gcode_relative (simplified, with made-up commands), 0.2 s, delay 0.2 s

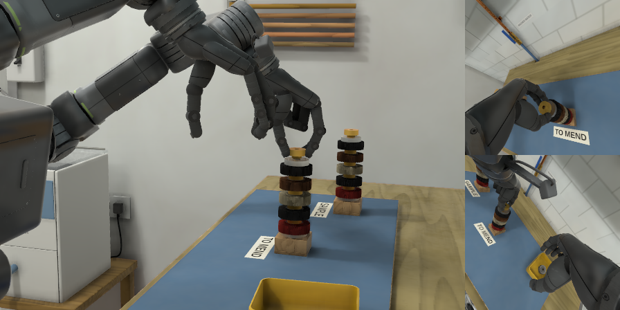R 539 -102 1120, 0 0 -100, 92 40 0, 67, tips 15 5 124, 21 87 125, 4 88 125, -12 88 122, -27 90 109. L 595 119 1058, 0 0 -100, -87 -49 0, 20, tips 16 -30 124, 24 -66 125, 6 -65 124, -9 -40 61, -21 -40 55. Camera 766 -897 1233, -26 95 -18, 96 27 1

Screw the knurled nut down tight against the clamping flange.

T1 G91 G1 X0.0 Y0.0 Z0.0 A0.0 B0.0 C0.0 S66.8
T2 G91 G1 X-0.4 Y0.6 Z0.9 A-0.3 B-0.2 C-23.1 S5.3
T2 M100 (ring) -0.9 -0.9 -1.6
T2 M100 (little) -0.3 -0.8 -1.3
